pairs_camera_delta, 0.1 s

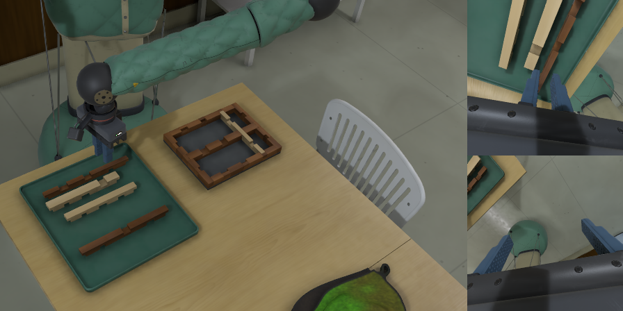R -596 -204 1202, -12 67 73, -97 9 -24, 110. L -296 -5 1388, -11 67 73, -74 -55 39, 19. Camera 1120, 12 -68 -73

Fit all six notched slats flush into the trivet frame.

R: position x=+0 y=+0 z=+0 rotation rx=-0.1 ry=+0.0 rz=+0.0 | L: position x=-33 y=+15 z=-13 rotation rx=-1.3 ry=+5.3 rz=+6.5
